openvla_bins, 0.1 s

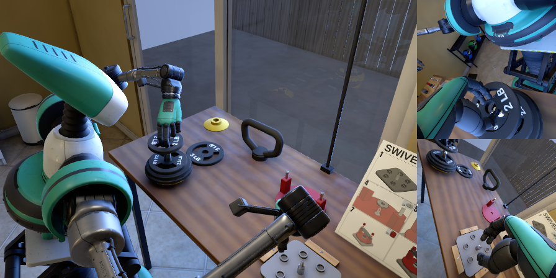R 155 212 717, 2 82 57, 19 -56 80, 24, tips 15 27 124, 23 66 125, 6 67 125, -10 40 66, -21 39 59. L -141 2 1146, 2 82 57, 8 -56 82, 29, tips 15 -25 124, 25 -70 126, 6 -68 125, -10 -43 55, -22 -42 50. Base. Camera 803, -3 -83 -56

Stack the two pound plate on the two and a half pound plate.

128 128 128 128 128 128 64 128 128 128 128 128 128 128 128 128 128 128 128 128 128 128 128 132 131 127 128 129 38 128 128 128 128 128 128 128 128 128 128 128 128 128 128 128 128 128 128
